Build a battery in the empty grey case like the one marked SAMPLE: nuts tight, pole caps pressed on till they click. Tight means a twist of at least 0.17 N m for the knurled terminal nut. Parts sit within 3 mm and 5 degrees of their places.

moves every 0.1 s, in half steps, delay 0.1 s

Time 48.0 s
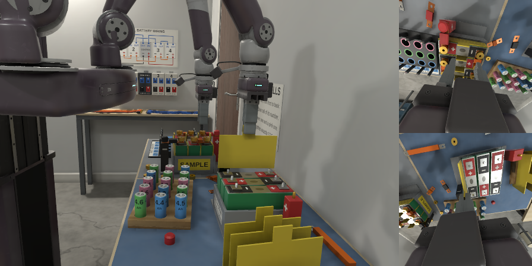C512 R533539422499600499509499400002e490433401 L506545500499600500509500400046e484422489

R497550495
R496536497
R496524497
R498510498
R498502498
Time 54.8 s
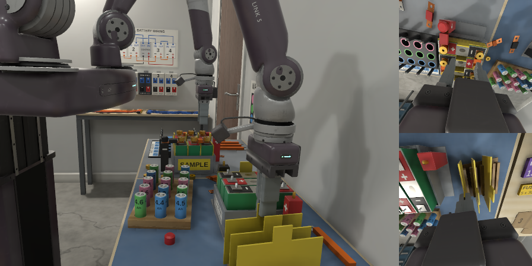C512 R533557365500600500521500402002e497439368 L506545500499600500509500400046e484422489

R498416500
R498398502
R499394506
R500402518
R501428545500504500500
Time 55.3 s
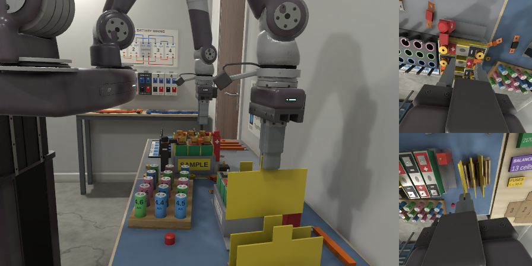C512 R533533366500600500521500402002e486422369 L506545500499600500509500400046e484422489

R502456572500506500500
R503478596500506500500
R504492613502508500500
R502500621502510500500
R503502617502508500500
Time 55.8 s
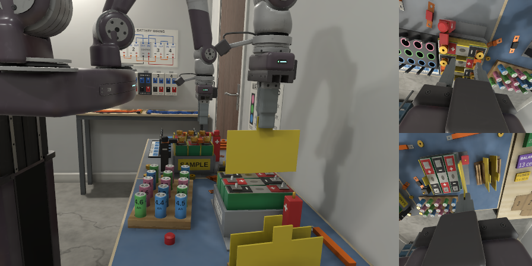C512 R534525389500600499515499401002e484420383 L506545500499600500509500400046e484422489

R502510602502506500500
R500518582502506498500
R500522551
R500522522
R497514504
